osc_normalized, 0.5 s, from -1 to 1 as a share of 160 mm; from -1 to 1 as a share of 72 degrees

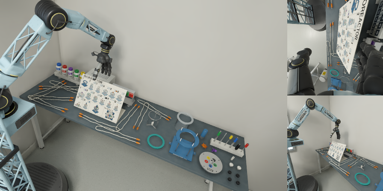R 649 -300 1180, -26 3 -97, 96 -7 -26, 151, tips 0 -88 176, 30 86 178, 0 86 178, -30 86 178. Base. Camera -469 -833 2015, 77 12 -62, 28 -94 17

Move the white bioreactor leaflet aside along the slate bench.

[0.314, -0.021, -0.253, 0.006, 0.070, 0.002, -0.81, 0.000, 0.037, 0.000, 0.000, -0.048, -0.001, 0.000, -0.048, -0.001, 0.000, -0.048, -0.001, 0.000, 0.000, 0.000]
